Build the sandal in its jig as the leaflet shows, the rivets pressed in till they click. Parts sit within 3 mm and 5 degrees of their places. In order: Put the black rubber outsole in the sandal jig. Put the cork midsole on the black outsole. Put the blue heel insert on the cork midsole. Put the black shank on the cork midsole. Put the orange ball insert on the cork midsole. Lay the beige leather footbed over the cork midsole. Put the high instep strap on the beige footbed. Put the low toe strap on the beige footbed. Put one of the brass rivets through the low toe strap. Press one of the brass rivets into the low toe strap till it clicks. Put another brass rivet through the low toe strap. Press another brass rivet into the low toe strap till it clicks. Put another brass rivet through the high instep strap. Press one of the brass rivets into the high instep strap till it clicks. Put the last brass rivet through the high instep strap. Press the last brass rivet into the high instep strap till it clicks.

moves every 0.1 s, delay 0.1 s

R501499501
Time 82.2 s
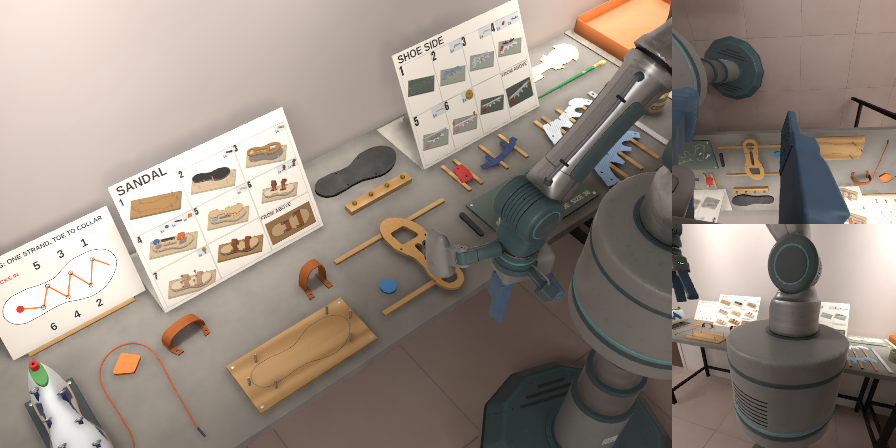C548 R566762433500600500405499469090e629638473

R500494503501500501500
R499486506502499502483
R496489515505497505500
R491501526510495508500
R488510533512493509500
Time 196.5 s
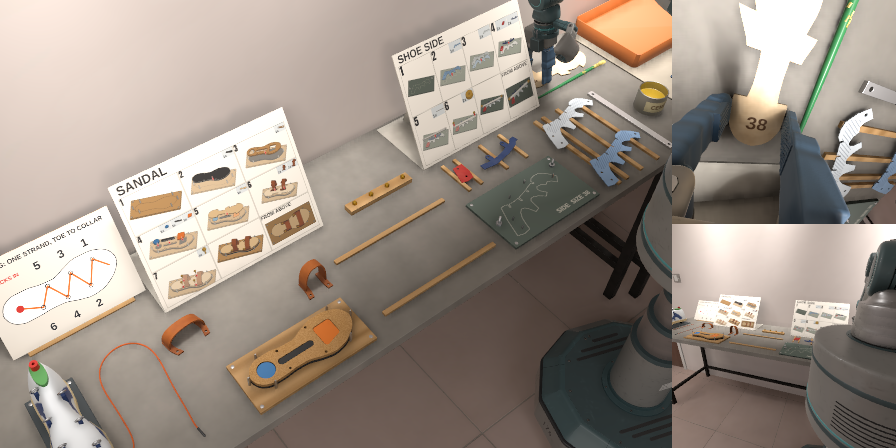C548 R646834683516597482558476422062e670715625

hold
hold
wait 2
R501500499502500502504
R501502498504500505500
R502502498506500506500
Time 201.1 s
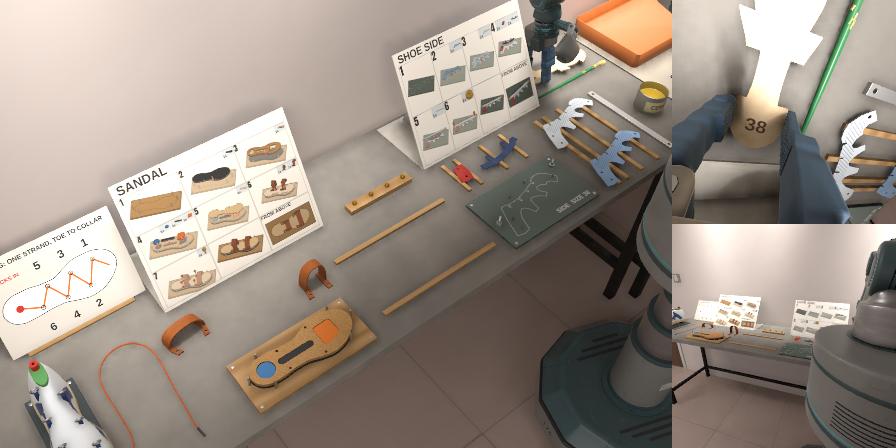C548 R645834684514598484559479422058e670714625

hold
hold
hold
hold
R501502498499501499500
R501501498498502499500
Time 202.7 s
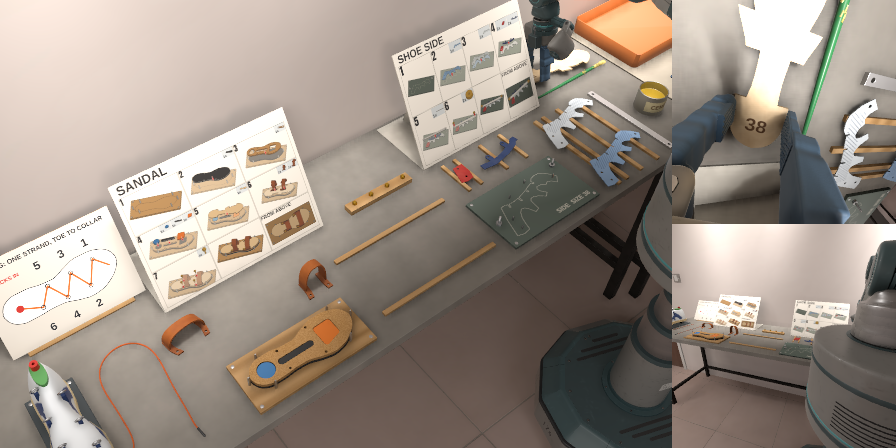C548 R645833685513597480549476416058e670718626

hold
R503501498498502499500
R503501498498504499500
R502502498498505499500
R502502498498505499500
R502502498499505499500
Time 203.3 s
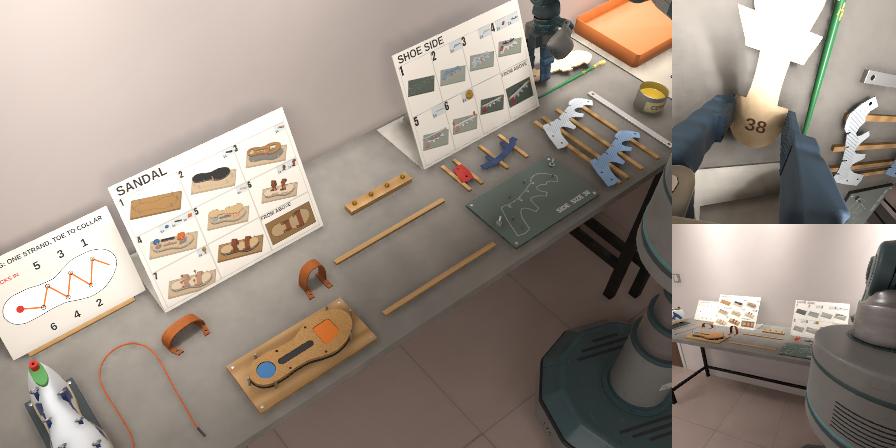C548 R645833685513597479546475415058e671719626

R502502498499506498500
R502501498498506498500
R502501499498505499500
R503502499498505499500
R502502498498505499500
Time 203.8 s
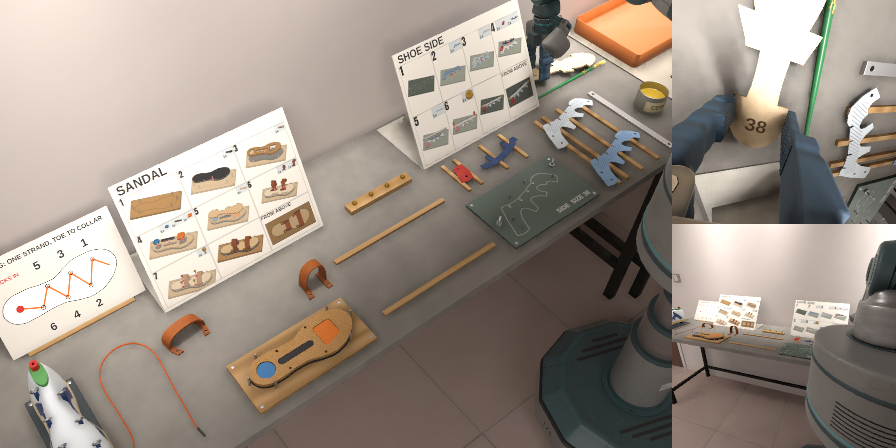C548 R644833685511597477538475411058e671720627

R502502497499505499500
R502502498499504499500
hold
hold
hold
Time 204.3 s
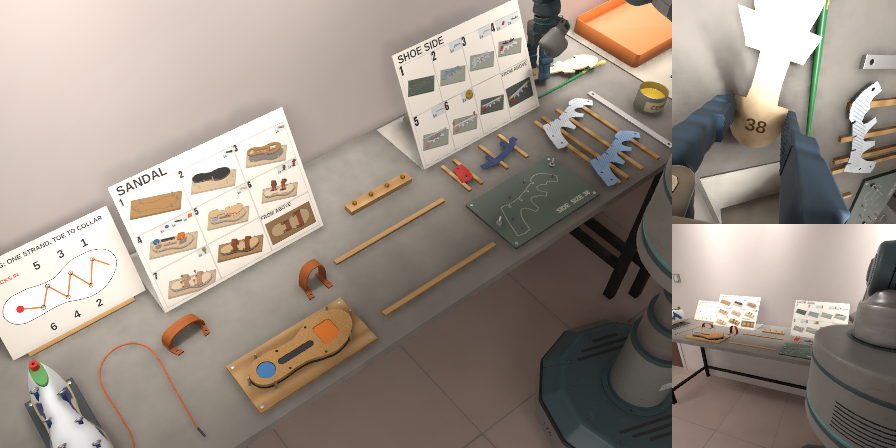C548 R644833686510597476532474409058e671721627

R502502498498503500500
R502502498498504500500
R502502498499504499500
R502503498501503499500
R502503498502502500500
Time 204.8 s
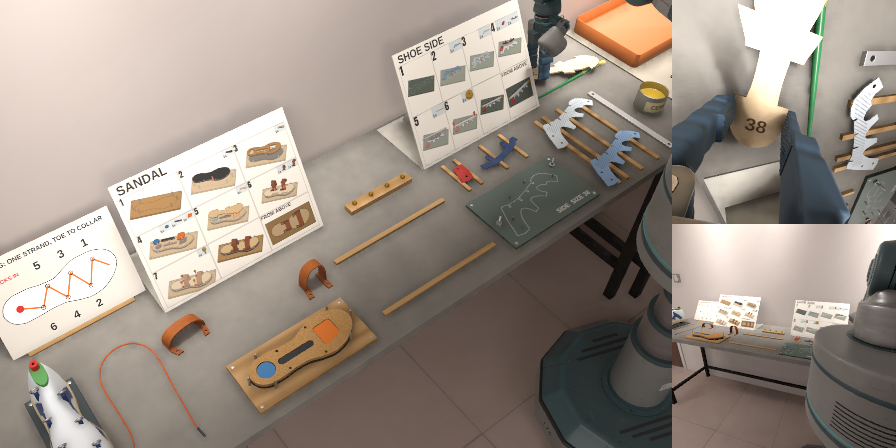C548 R644833686509597476529474408058e672721627

R502503498502501500500
R503503498503501500500
R503504498503501500500
R502503497503500500500
R502503497503500500500
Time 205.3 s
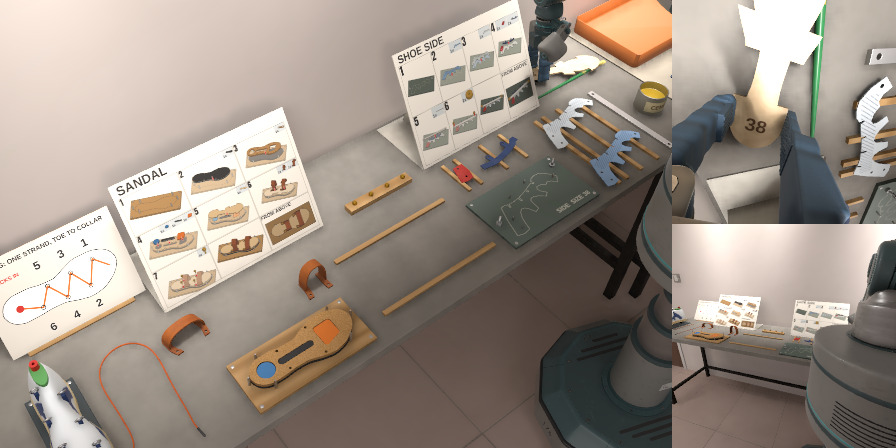C548 R644834686508598483528481406058e672715626

R502503498503500500500
R502503498502500500510
R502501498
R501499498
R501498498
